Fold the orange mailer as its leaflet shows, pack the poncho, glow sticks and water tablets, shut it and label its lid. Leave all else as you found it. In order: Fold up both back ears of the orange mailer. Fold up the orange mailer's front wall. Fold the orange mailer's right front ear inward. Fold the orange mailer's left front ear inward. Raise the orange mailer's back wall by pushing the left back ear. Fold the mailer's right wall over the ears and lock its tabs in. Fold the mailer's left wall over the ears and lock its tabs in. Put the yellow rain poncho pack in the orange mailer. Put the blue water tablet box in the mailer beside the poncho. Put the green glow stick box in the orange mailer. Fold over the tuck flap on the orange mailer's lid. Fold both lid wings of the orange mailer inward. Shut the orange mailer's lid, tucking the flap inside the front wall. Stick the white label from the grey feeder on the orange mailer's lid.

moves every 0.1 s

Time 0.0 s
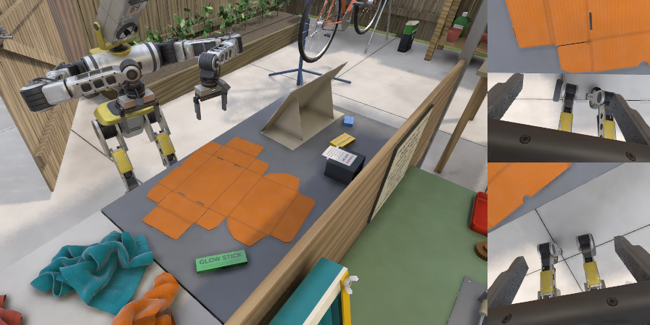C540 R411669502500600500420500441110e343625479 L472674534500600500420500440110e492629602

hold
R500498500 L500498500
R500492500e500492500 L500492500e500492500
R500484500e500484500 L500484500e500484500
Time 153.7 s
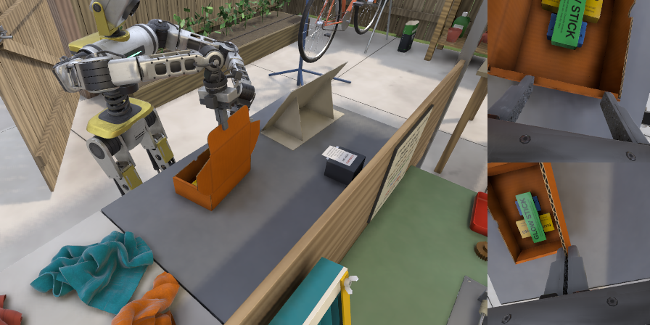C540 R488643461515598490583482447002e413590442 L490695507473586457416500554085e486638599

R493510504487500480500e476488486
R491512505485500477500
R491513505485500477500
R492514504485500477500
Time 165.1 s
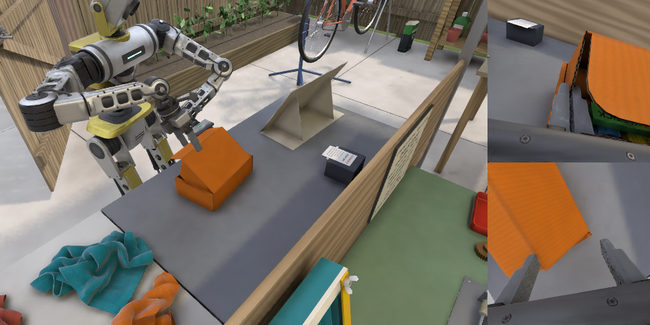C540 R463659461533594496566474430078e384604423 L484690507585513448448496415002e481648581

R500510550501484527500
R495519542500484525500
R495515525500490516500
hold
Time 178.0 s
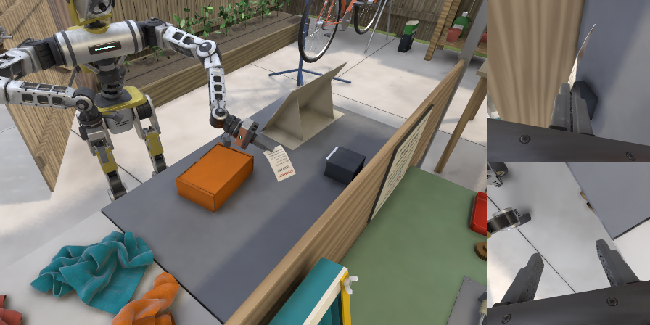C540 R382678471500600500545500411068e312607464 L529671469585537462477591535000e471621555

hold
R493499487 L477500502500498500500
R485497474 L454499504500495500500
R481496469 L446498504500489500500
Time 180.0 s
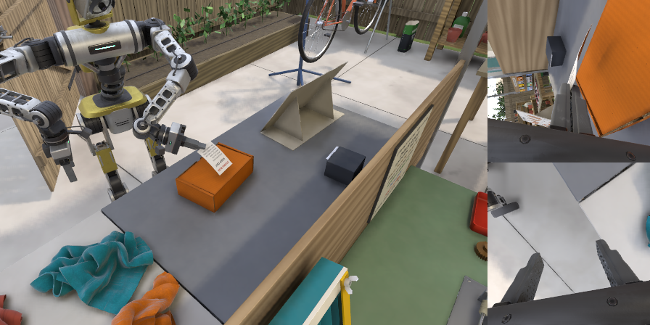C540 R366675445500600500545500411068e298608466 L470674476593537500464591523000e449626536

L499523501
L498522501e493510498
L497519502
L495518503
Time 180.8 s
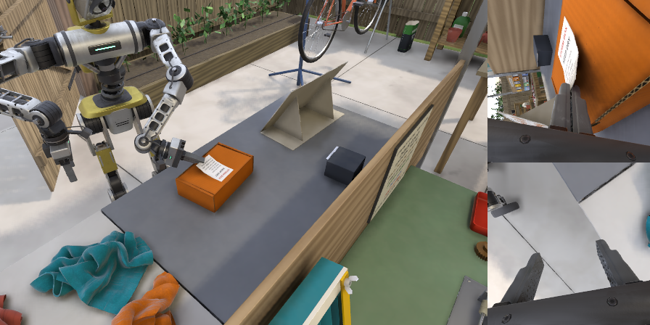C540 R366675445500600500545500411068e298608466 L467691478593537500464591523001e444636535

L500502500
L501498500
hold
L496499500
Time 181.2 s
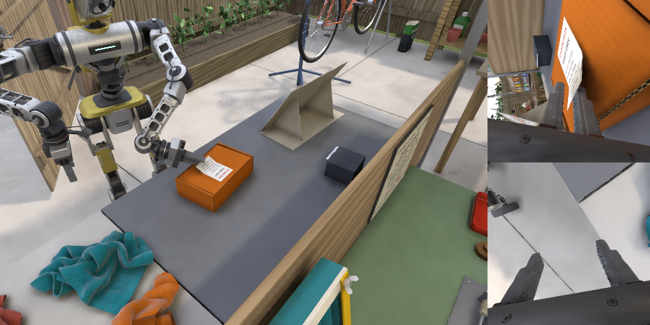C540 R366675445500600500545500411068e298608466 L467690478593537500464591523013e443636535

L489499500
L482497500
L479494500
L482492499498498502500
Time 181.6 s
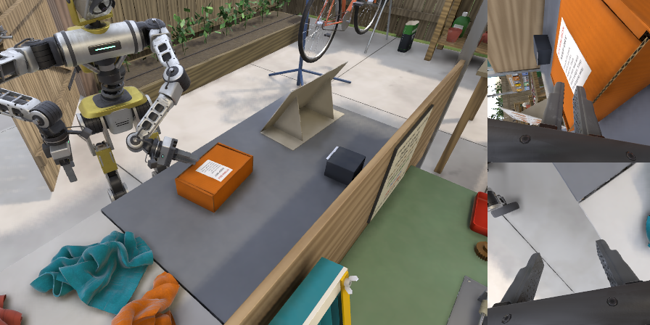C540 R366675445500600500545500411068e298608466 L460688478593537500464590522013e441636534

L491491497493494506500
L505491494488489511504
L520490492484485515500
L528490491482483517505e516486505
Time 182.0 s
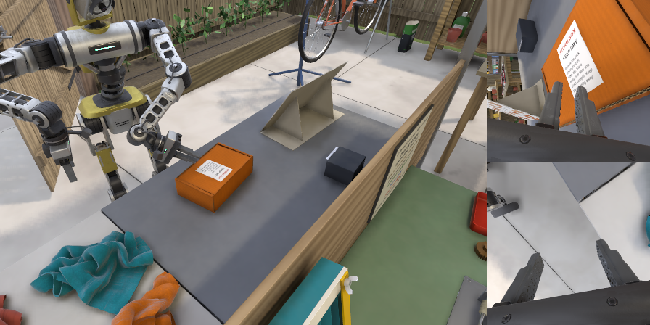C540 R366675445500600500545500411068e298608466 L464684475584554507446584497022e443633534

L528490491481483518500
L525490491480483518505
L523490492480482518500
L521491492480482518506
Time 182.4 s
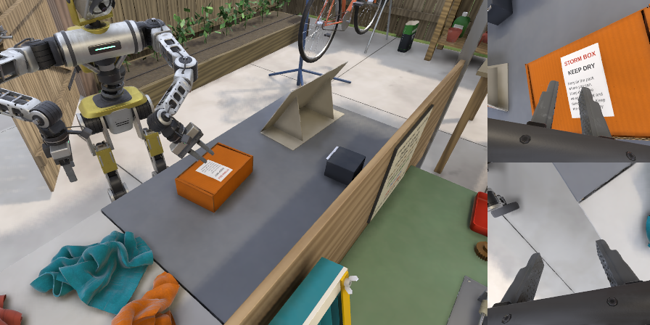C540 R366675445500600500545500411068e298608466 L475680471563577508432560458034e450628537

L519492493480483517500
L517494494480483517503
L516497494480483517500
L515504493480483517500
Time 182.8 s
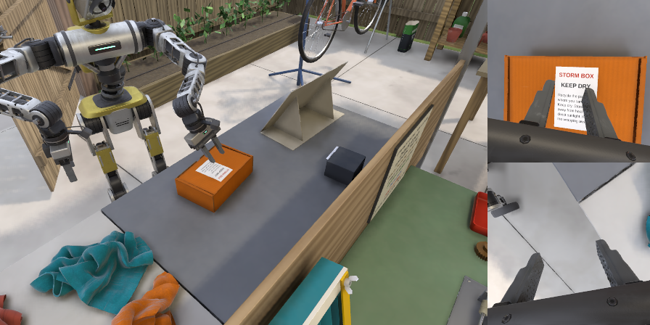C540 R366675445500600500545500411068e298608466 L482678468539592495436524427036e457627542

L514513493480483518500
L510514495485487514500
L505508498493494506500
Le503497503
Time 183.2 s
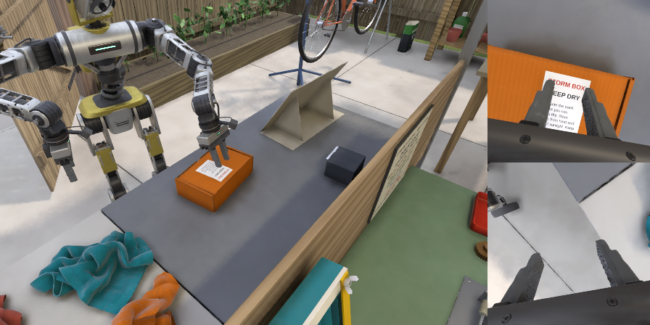C540 R366675445500600500545500411068e298608466 L485682466526595484446500416036e461631546

hold
hold
hold
L502514499
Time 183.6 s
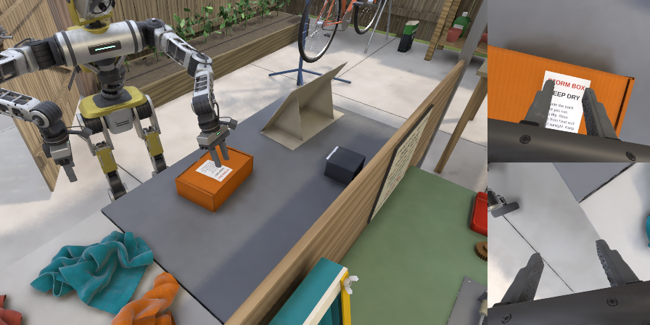C540 R366675445500600500545500411068e298608466 L486683466526595483446500416036e462629547

L503527499
L503528499
L502521499
L500516500
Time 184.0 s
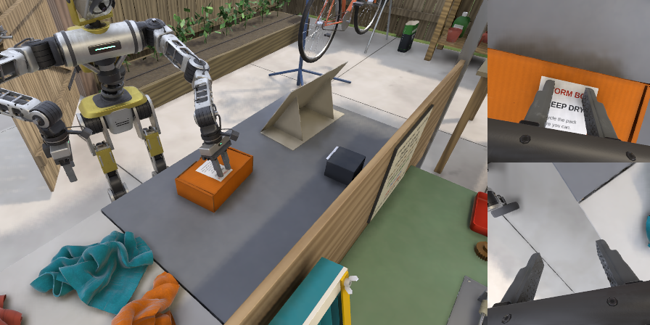C540 R366675445500600500545500411068e298608466 L487694466526595484446500416036e459634545

L500512500
L500508500
L500506501500500500500
L496498503
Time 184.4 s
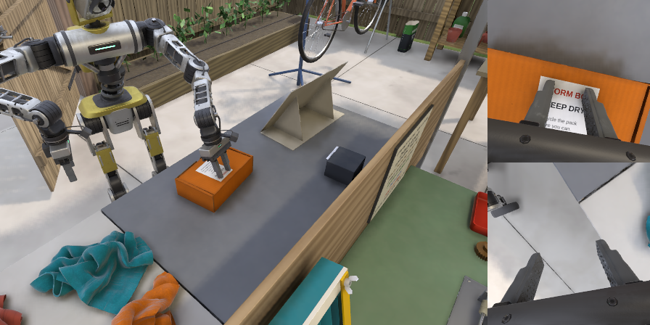C540 R366675445500600500545500411068e298608466 L486694466526595483446500416036e458635545

L491491506
L484491511
L478500514
L485510510
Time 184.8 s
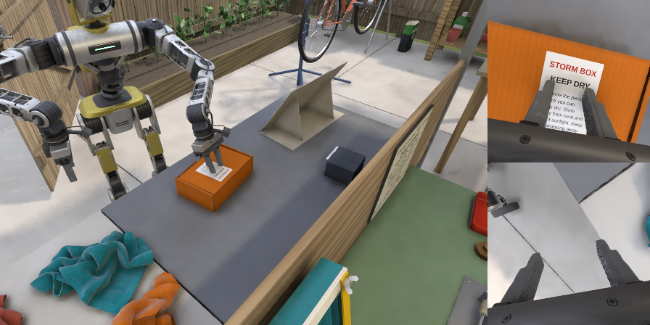C540 R366675445500600500545500411068e298608466 L479693471526595483446500416036e464637551

L495513503
L499509500
L499505500
L495497502
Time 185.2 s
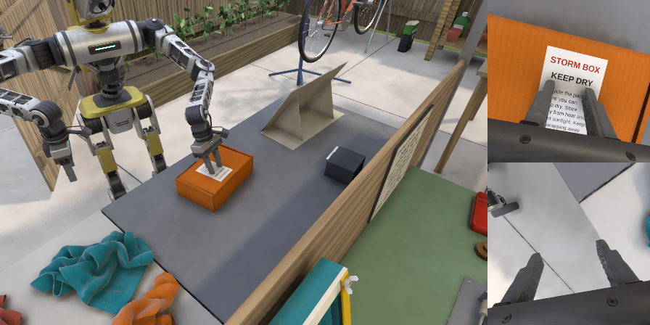C540 R366675445500600500545500411068e298608466 L479694471527595483446500416036e464638552

L490490506
L483491511
L479500514
L485510509e503504507
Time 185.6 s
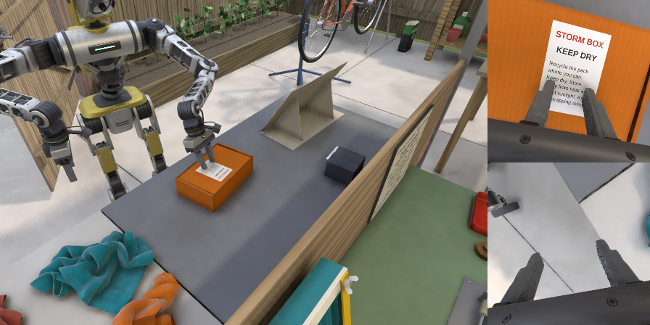C540 R366675445500600500545500411068e298608466 L471693476526595483446500416036e467639556

L495513503
L499509500
L499504500
L498496501
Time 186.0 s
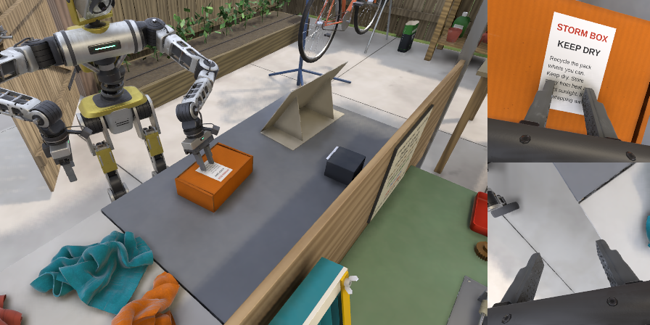C540 R366675445500600500545500411068e298608466 L471695476527595483446500416036e467640557

L497488502
L498487501
hold
hold
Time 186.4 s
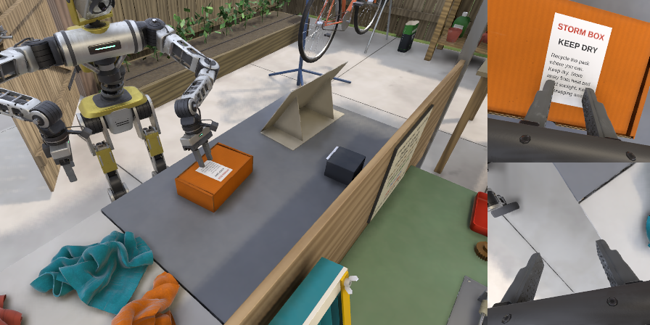C540 R366675445500600500545500411068e298608466 L470691477526595483446500416036e467638557

hold
hold
L498487515500500500506
L495474531500500500512
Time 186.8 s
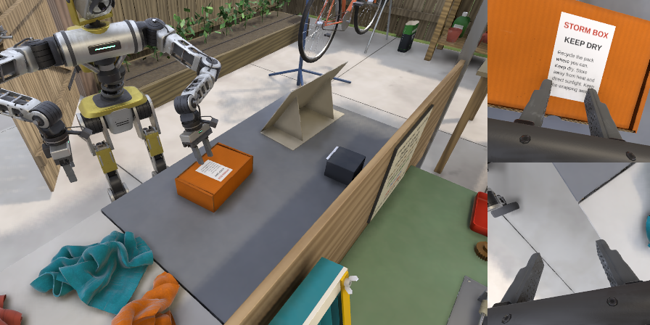C540 R366675445500600500545500411068e298608466 L469687481526595483446500416049e469638559

L494469538
L494470538500500500506
L494470538e517488529
L494469538501500501506e515486527
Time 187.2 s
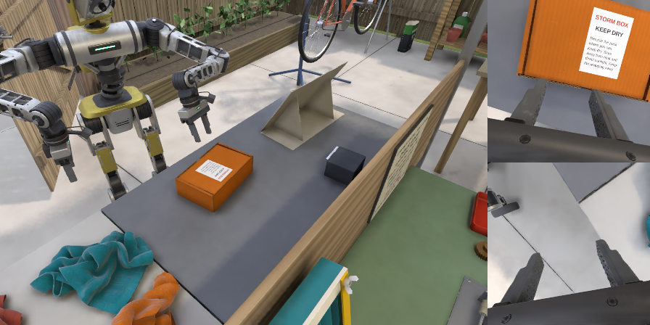C540 R366675445500600500545500411068e298608466 L467674498526595483446500416061e477634572

L494469538
L494472535
L497483522
L499494508
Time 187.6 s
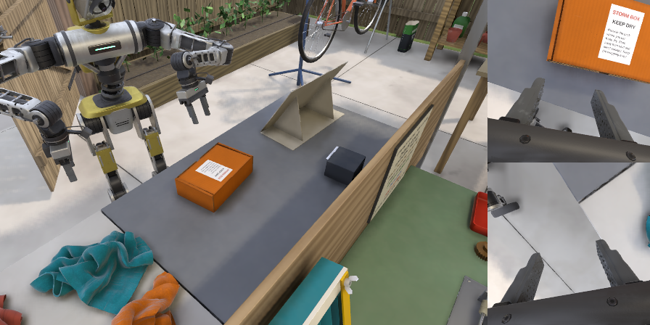C540 R366675445500600500545500411068e298608466 L465665510526595483446500416060e482630581

hold
hold
hold
hold
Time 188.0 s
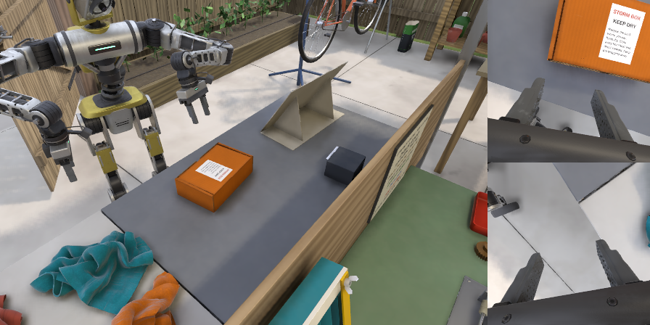C540 R366675445500600500545500411068e298608466 L465665509526595484446500416060e482630581

hold
hold
hold
hold
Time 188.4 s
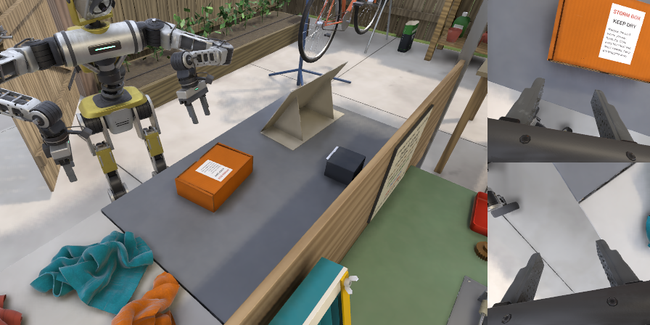C540 R366675445500600500545500411068e298608466 L465665509526595484446500416060e482630581

done
